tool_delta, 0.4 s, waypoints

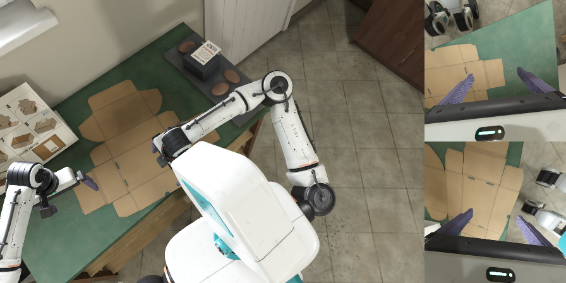R -146 926 303, -23 97 6, 61 19 -77, 128. L -435 910 191, 0 100 0, -86 0 -51, 128. Base. Camera 1052, 1 92 39, 100 -1 0

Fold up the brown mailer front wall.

R526548483479517514500 L500500500
